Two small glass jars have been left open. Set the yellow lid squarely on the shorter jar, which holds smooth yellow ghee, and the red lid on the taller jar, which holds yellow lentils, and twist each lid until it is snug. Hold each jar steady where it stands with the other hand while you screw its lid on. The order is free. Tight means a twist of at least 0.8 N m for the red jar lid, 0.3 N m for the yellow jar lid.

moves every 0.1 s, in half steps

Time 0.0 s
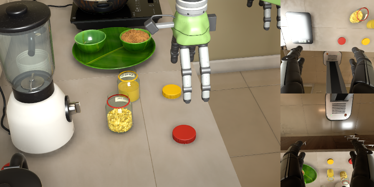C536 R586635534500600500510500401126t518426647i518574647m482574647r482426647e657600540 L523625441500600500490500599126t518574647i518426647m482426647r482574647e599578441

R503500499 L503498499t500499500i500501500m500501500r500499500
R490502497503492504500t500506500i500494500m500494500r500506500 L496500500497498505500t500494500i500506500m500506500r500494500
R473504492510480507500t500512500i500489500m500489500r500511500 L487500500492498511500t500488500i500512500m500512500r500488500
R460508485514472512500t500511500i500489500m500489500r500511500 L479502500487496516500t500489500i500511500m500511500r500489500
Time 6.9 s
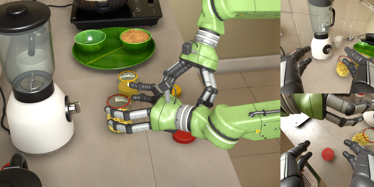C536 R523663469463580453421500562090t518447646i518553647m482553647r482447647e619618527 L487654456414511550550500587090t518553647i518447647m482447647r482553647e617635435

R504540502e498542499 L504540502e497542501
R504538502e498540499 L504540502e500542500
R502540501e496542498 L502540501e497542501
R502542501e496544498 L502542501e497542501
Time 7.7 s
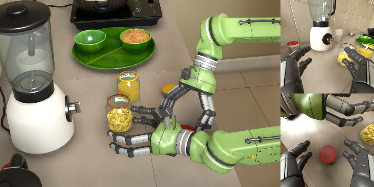C536 R523681469463580453421500562090t518447646i518553647m482553647r482447647e619637527 L487672456414511550550500587090t518553647i518447647m482447647r482553647e617653435

R502516501e496524498 L502516501e500524500
Re496512498
hold
hold
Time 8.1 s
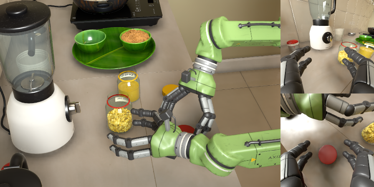C536 R523682469463580453421500562090t518447646i518553647m482553647r482447647e619640527 L487674456414510550550500587090t518553647i518447647m482447647r482553647e617657435

R504504502t500503500
R502514501t500510500i500495500m500495500r500505500
R502524501t500515500i500489500m500489500r500511500e495522497 Le497498501
R502526501t500510500i500489500m500489500r500511500e495528497 Le497496501
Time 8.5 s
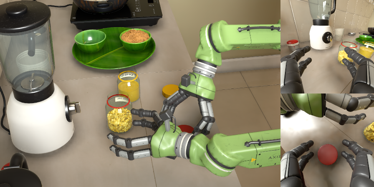C536 R523686469463580453421500562071t518459647i518546647m482546647r482454647e618642527 L487674456414511550550500587090t518553647i518447647m482447647r482553647e617656435

R502522501i500489500m500489500r500511500e496522498 Le497496501
R502510501500500500500t500501500i500488500m500488500r500512500e496514498 L505500503e497496501
Rt500504500i500488500m500488500r500512500 L510502503500504500500
R504502502500498500500t500510500i500489500m500493500r500507500 L511506506500506500500
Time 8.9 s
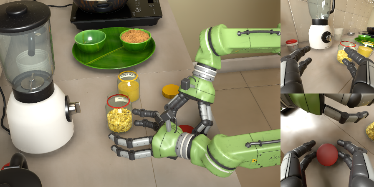C536 R523688469463580452421500562053t518463647i518532647m482537647r482463647e618645527 L488674456415511551551500586090t518553647i518447647m482447647r482553647e617656435

R502502501t500511500i500494499m500501499r500499499 L511508506500506500500
R502502501501498498500t500501500i500496499m500494499r500506499 L512510511498508499500
R500500504501496498500t500507497i500484495m500480495r500520495 L513512514498508499500
R490488519500494500500t500517494i500471489m500464490r500535490 L512512516498508499500
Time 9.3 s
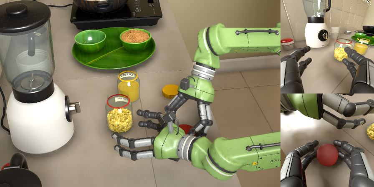C536 R523688470465580452420500559030t518473645i518520644m482536646r482464646e618645527 L490677459418512556556500583090t518553647i518447647m482447647r482553647e617656435

R476472539500490500500t500525491i500465483m500455483r500544483 L512512520499508497500
R463454555500486500500t500516494i500478489m500457484r500543484 L512512525501508498500
R453446566503484499500t500501500i500498500m500464488r500537488 L509512530500506500500
R442440569503482499500t500485506i500528511m500490500r500510500 L506512535
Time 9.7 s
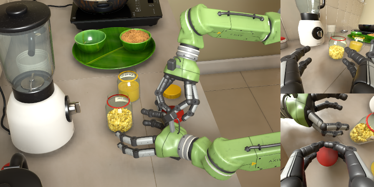C536 R514678482470581449414500551000t518487641i518500636m482536646r482464646e610640530 L492680464420512559560500580090t518553647i518447647m482447647r482553647e617657436

R435438569501480498500t500485506m500489500r500512500 L504512539
R432438563500480500500m500486500r500514500 L500510546498498499500
R429442550500480500500i500509502m500484499r500516499 L495506552498496499500
R430448537500480500500m500482498r500518498 L487502554500494500500
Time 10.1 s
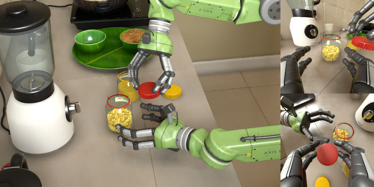C536 R500666494480581445407501536037t518473646i518526646m482537648r482464648e592628534 L491682474419513558558500581090t518553647i518447647m482447647r482553647e618658439

R432452525499482502500m500480497r500520497 L479504552502490501500
R438460514498484504500m500479495r500521496 L472504544501488503500
R447470505498486504500m500477495r500523495 L468504533501488503500
R461480497499490502500m500475494r500524494 L474502522503490504500
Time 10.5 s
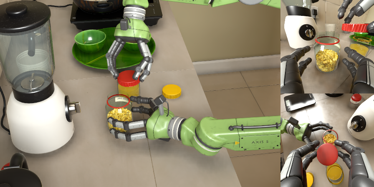C536 R488660497486580442403501526038t518473646i518527646m482536648r482464648e575613536 L485683482415512552552500585090t518553647i518447647m482447647r482553647e614658444

R476490494501496503500m500474493r500526494 L484502512
Rm500472492r500527493 L495498504502496501500
R500498496501500503500m500471492r500529492 L500496500
Rm500470491r500530491
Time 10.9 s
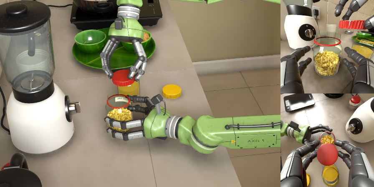C536 R484659497487580442403500523038t518473646i518527646m482536648r482464648e571610536 L483684484414510549549500587090t518553647i518447647m482447647r482553647e612659446

Rm500468490r500532491
R504500500m500467489r500533490
Rm500465489r500534489 L503498499
Rm500464488r500536488
Rm500463487r500537487
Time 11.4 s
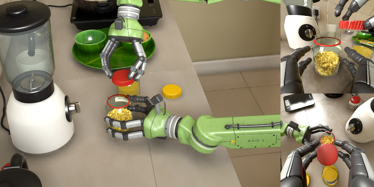C536 R484659497486580442403500523038t518473646i518527646m482536648r482464648e571610536 L483684484414510549549500587090t518553647i518447647m482447647r482553647e612659446

Rm500461486r500538486 Lt500492500i500505500m500505500r500495500
Rm500460485r500539485 Lt500486500i500510500m500510500r500490500
Rm500459485r500540485 Lt500487500i500512500m500512500r500488500
Rm500458484r500542484 Lt500494500i500512500m500512500r500488500
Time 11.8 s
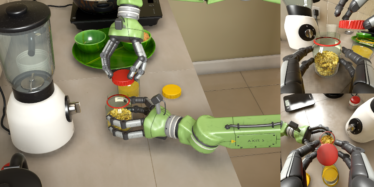C536 R484659497486580442403500523038t518473646i518527646m482536648r482465647e571610536 L483684484414510549549500587069t518542647i518456647m482456647r482543647e612659446

Rm500457483 Lt500506500i500502500m500503500r500498500
Rm500456483r500543483 Lt500494499i500517498m500517498r500484498
Rm500455483r500544483 Lt500480497i500533493m500533493r500468493
Lt500472494i500542487m500543487r500457487
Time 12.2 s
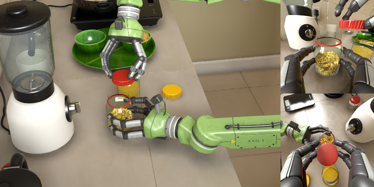C536 R484659497486580442403500523038t518473646i518527646m482536648r482465647e571610536 L483684484413510549549500587066t518542647i518460646m482460646r482541647e612659446

Lm500541487
hold
hold
R500500479e492504489
R496504457e486512479 Le496500500
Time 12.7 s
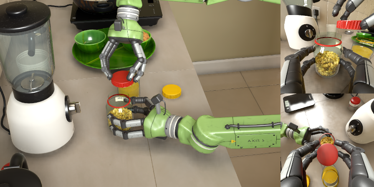C536 R484659495486580442403500523038t518473646i518527646m482536648r482465647e570610535 L483684484414510549549500587065t518542646i518461646m482460646r482541647e612659446

R493508446e483516473 Le496496500
R491508445
R495506454
R499504468
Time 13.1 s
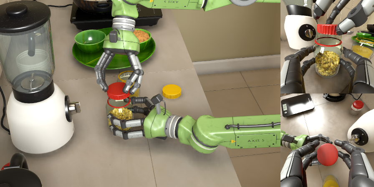C536 R481661483487580442403501523038t518473646i518527646m482536648r482465647e567611530 L483684484414510549549500587065t518542646i518461646m482461646r482541647e612659446

R501502485
hold
hold
hold
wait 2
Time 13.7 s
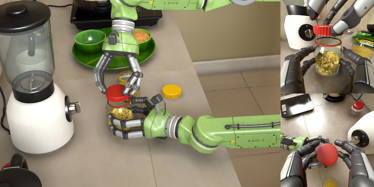C536 R481662482486580442403500523038t518473646i518527646m482536648r482465647e567610528 L483684484414510549549500587065t518542646i518461646m482461646r482541647e612659446

R509496500
hold
hold
R507498499
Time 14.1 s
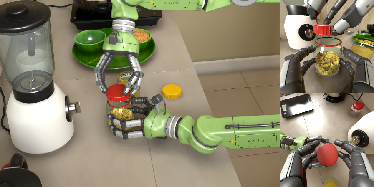C536 R481661482486580442403500523038t518473646i518527646m482536648r482465647e567611529 L483684484414510549549500587065t518542646i518461646m482461646r482541647e612659446

hold
R507500499
hold
R504502500
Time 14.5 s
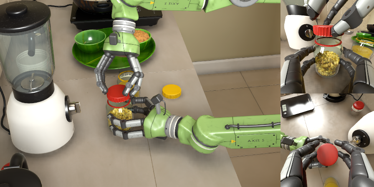C536 R481662482486580442403500523038t518473646i518527646m482536648r482465647e567611528 L483684484414510549549500587065t518542646i518461646m482461646r482541647e612659446

R504504500
R506508501
R507510499
R505508498
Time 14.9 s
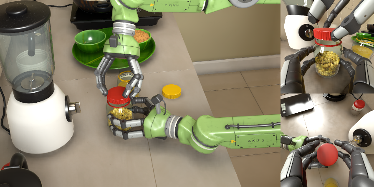C536 R481663482486580442403500523038t518473646i518527646m482536648r482465647e567612528 L483684484414510549549500587065t518542646i518461646m482461646r482541647e612659446

R504508500
R506508501
R507506499
R506498501
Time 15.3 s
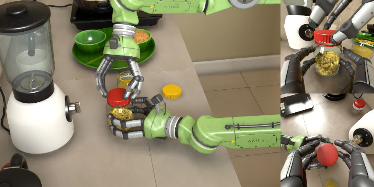C536 R481665482486580442403500523038t518473646i518527646m482536648r482465647e567612528 L483684484413510549549500587065t518542646i518461646m482460646r482541647e612659446

hold
hold
hold
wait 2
R505500498500514500500e513532498
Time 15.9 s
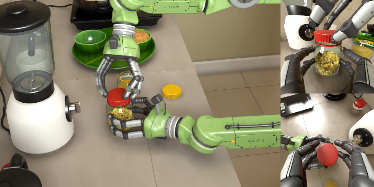C536 R481664482486580442403500523038t518473646i518527646m482536648r482465647e567612528 L483684484414510549549500587065t518542646i518461646m482461646r482541647e612659446

R504500500500528500500
R504500500500544500500
R504500500500558500500r500544483
R504500500500568500500
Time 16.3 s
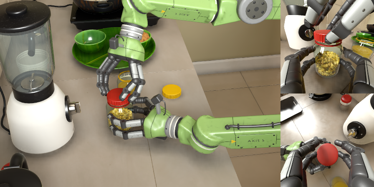C536 R481664482469580449414500551038t518473646i518527646m482536648r482465647e576625527 L483684484414510549550500587065t518542646i518461646m482461646r482541647e612659446

R503500499500570500500
R502500501500570500500e541538474
R502500501500572500500
R502500501500572500500
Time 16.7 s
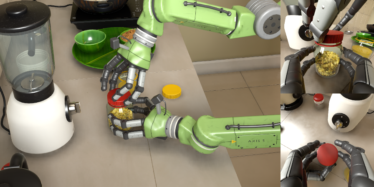C536 R480665483448580470451500587038t518473646i518527646m482536648r482465647e585633522 L483684484414510549550500587065t518542646i518461646m482461646r482541647e612659446

R502500501500572500500
R504500502500572500500
R504500502500572500500
R504500502500568500500
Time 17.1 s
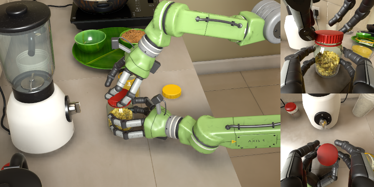C536 R479665485440580500501501600038t518473646i518527646m482536648r482465647e587631513 L483684484414510549550500587065t518542646i518461646m482461646r482541647e612659446

R504500502502562501500
R504500500502548501500
R504500500500532500500e484486475 Le496496500
R504500502500518500500
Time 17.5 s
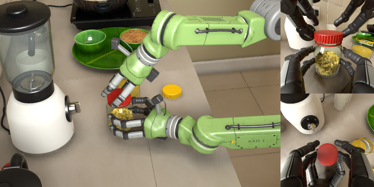C536 R479665485444580521535500594038t518473646i518527646m482536648r482465647e583626506 L483684484414510549549500587065t518542646i518461646m482461646r482541647e612659446

R504500502
hold
hold
Rt500484500i500514501m500506500r500494500
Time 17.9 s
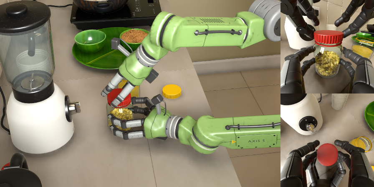C536 R480665485444580523538500593039t518472646i518527646m482536648r482465647e583625506 L483684484414510549549500587065t518542646i518461646m482461646r482541647e612659446

Rm500515500r500485500
Rt500488500i500513500m500516500r500484500
Rm500512499r500487499
Rm500499499r500501499
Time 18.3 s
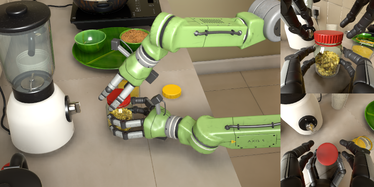C536 R480665485445580523538500593068t518458647i518542647m482550647r482449647e583626506 L483684484414510549549499587065t518542646i518461646m482461646r482541647e612659446

Rm500494499r500506499
Rm500493500r500507500
Rm500496500
hold
Rr500501500
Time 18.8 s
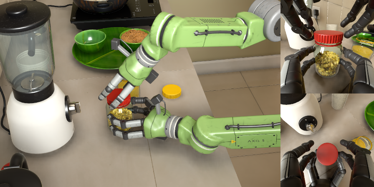C536 R480665485445580523538500593069t518457647i518542647m482544647r482456647e583625506 L483684484414510549549499587065t518542646i518461646m482461646r482541647e612659446

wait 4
R501498503
hold
hold
hold
R502498501500470500500
